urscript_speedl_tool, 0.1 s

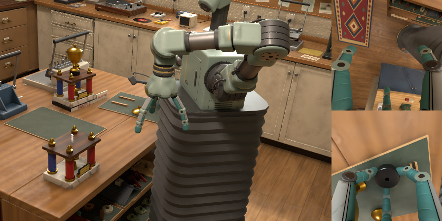R 88 990 2281, 0 100 0, 27 0 -96, 46, tips 0 -31 145, 27 16 146, -27 15 146. L 31 563 1159, 0 100 0, -27 0 96, 142, tips 0 82 147, 71 -41 147, -71 -41 147. Base. Camera 1019, 4 41 91, 100 -9 0

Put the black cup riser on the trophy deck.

speedl(in_tool([-0.030, 0.031, -0.185, 0.00, 0.00, 0.00]), a=5) # right
rq_move(199) # right
set_thumb([0.000, -0.010, 0.005]) # right
set_index([0.000, 0.000, 0.000]) # right
set_middle([0.000, 0.000, 0.000]) # right
speedl(in_tool([0.000, 0.000, 0.000, 0.00, 0.00, 0.00]), a=5) # left
rq_move(0) # left
set_thumb([0.000, 0.000, 0.000]) # left
set_index([0.000, 0.000, 0.000]) # left
set_middle([0.000, 0.000, 0.000]) # left
set_base([0.000, 0.000, 0.00])
